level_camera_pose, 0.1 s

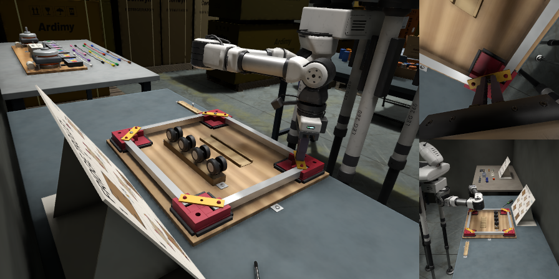R 264 373 671, 0 100 0, 20 0 98, 9. Base. Camera 420, 2 45 89, 100 -5 0
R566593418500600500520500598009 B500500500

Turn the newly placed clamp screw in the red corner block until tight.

R566593418500600500564500577000
